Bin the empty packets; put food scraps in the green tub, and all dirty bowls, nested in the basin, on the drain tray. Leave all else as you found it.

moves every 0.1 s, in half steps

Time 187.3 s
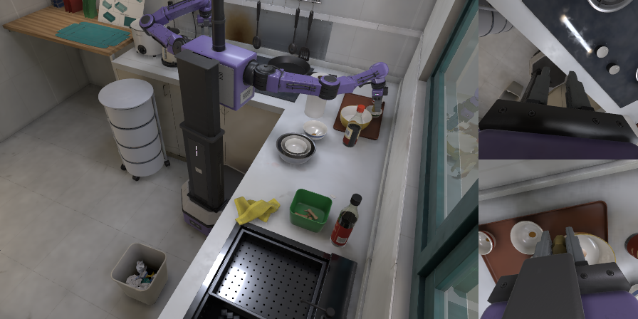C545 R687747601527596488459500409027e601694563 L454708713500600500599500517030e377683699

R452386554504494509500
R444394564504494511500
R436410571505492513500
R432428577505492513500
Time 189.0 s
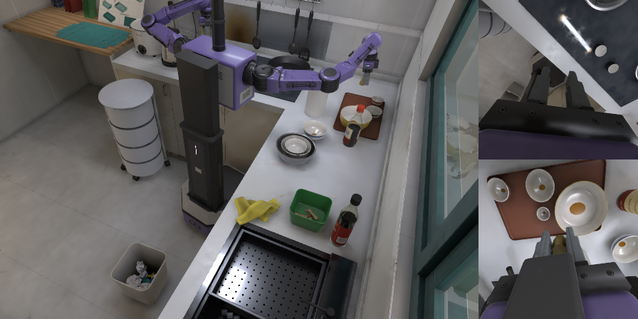C545 R668721619514599494465500406027e601686565 L456708713500600500599500515030e379683701

R501500497 L502500499 B500500466
R500500496 B500500458
R500500496 L502500499 B500500451
B500500443
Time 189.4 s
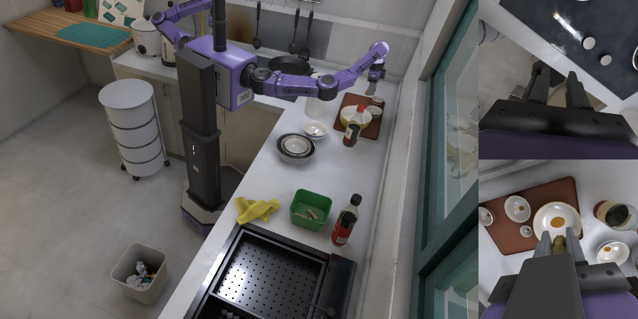C545 R669721591513599493452500412027e596686550 L472708714500600500600500502030e391683711

B500500437
R499500498 L502498499 B500500431
B500500427
R499500498 B500500423
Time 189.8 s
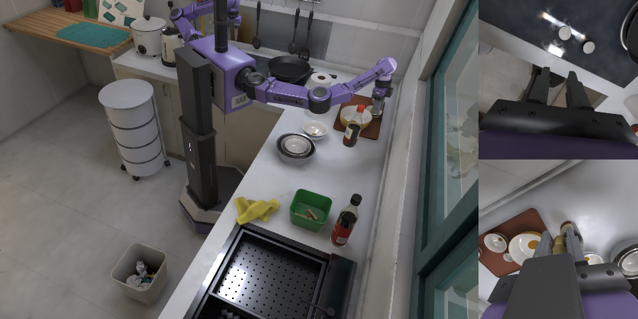C545 R663721551512599490435500424027e584686526 L496708711500600500598500481030e415682725

R499500498500502500500 B500500419
B500500416
R499500498 B500500415
B500500414
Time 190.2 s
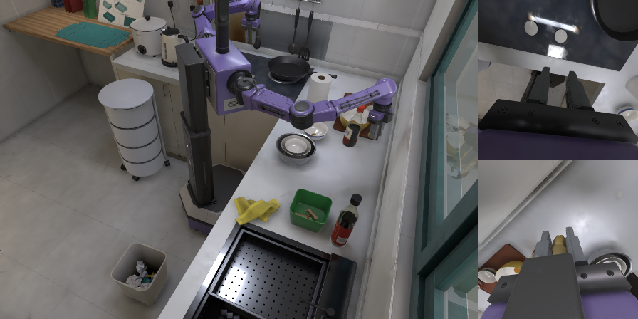C545 R645721505509599487418500442027e562686501 L522708702500600500591500458030e446682734

B500500414
B500500415
B500500417
B500500420
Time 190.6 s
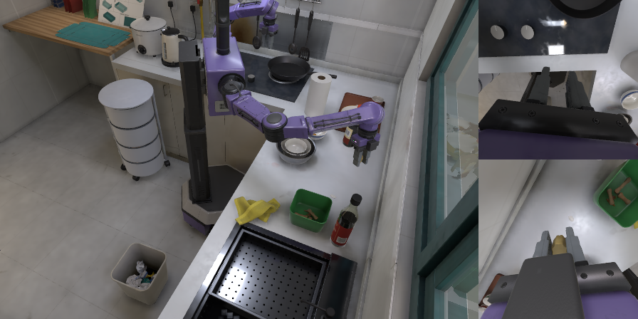C545 R616721465505599486407500464027e535686481 L545708686500600500578500437030e479682736

B500500424
B500500429
B500500434
R501498502 B500500440
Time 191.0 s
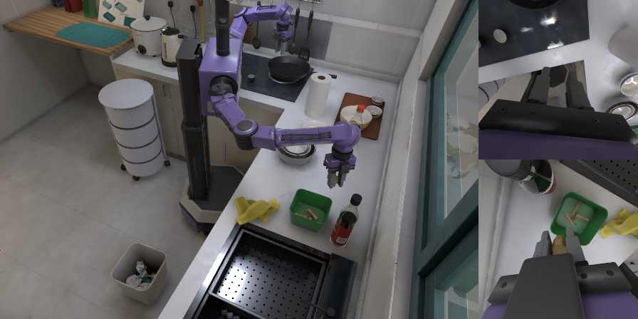C545 R589721441503599485402500482027e508686470 L559708671500600500565500424030e508682731

B500500446
B500500454
R501500502 L499500503 B500500462
B500500470
